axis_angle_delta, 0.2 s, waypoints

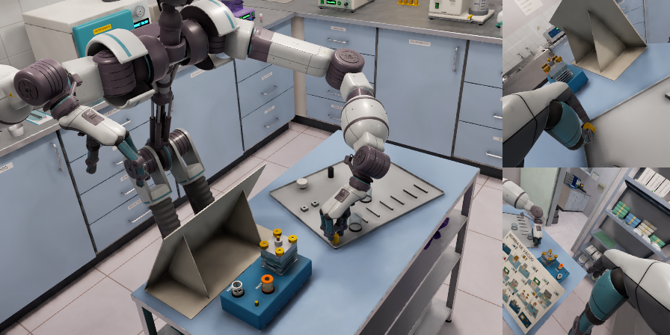R 447 -499 465, -1 1 -100, 94 35 0, 119, tips 21 -14 152, 30 130 154, 6 130 155. L 682 38 39, -1 0 -100, 25 97 0, 3, tips 21 -41 153, 24 -75 155, 9 -54 89. Base. Camera 1390 -997 1075, -60 60 -53, 74 67 -8

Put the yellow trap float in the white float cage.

right position: 0.0 0.0 0.0; rotation: -0.19 0.47 -0.86 0.6; thumb: 0.0 0.0 0.0; index: 0.0 0.0 0.0; middle: 0.0 0.0 0.0
left position: -0.2 -1.4 3.9; rotation: 0.12 -0.99 0.03 0.7; gripper: 0.0; thumb: 0.1 -0.6 -0.2; index: 0.1 0.7 -0.2; middle: 0.0 0.0 -0.6
base: 0.0 0.0 0.0
